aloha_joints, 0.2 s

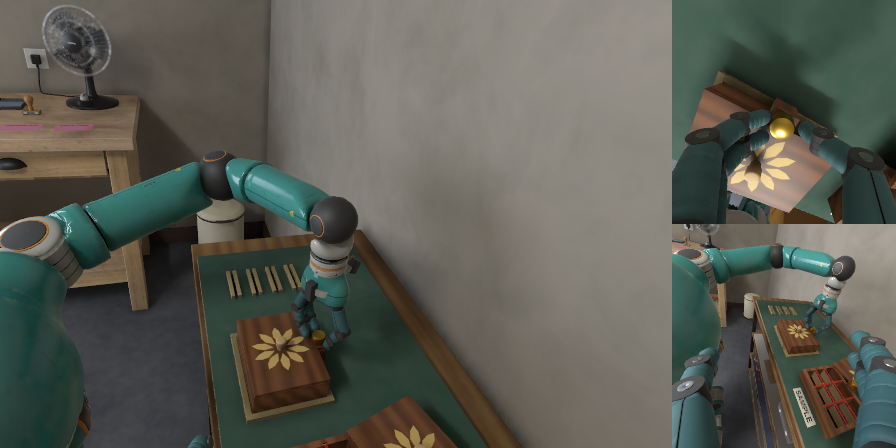R joints 29 68 77 144 -40 76 -100, 243 -207 1121, 36 88 -29, 92 -28 28, 126, tips 0 -75 146, 12 74 147, -12 74 147. L joints 127 54 -74 93 -76 97 6, 524 82 936, 0 1 -100, 46 -89 -1, 28, tips 0 23 146, 12 -21 146, -12 -22 147. Torso joints 347. Base. Camera 311 -433 1481, 34 80 -50, 94 -33 11
[2.212, 0.935, -1.290, 1.616, -1.332, 1.693, 0.098, 0.22, 0.000, 0.023, 0.146, 0.012, -0.021, 0.146, -0.012, -0.022, 0.147, 0.510, 1.189, 1.337, 2.512, -0.692, 1.325, -1.749, 1.00, 0.000, -0.075, 0.146, 0.012, 0.074, 0.147, -0.012, 0.074, 0.147, 0.347, 0.000, 0.000, 0.000]

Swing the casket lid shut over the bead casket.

[2.226, 0.940, -1.315, 1.612, -1.318, 1.678, 0.552, 0.21, 0.000, 0.022, 0.146, 0.012, -0.022, 0.146, -0.012, -0.020, 0.147, 0.511, 1.189, 1.338, 2.511, -0.691, 1.325, -1.749, 1.00, 0.000, -0.075, 0.146, 0.012, 0.074, 0.147, -0.012, 0.074, 0.147, 0.347, 0.000, 0.000, 0.000]
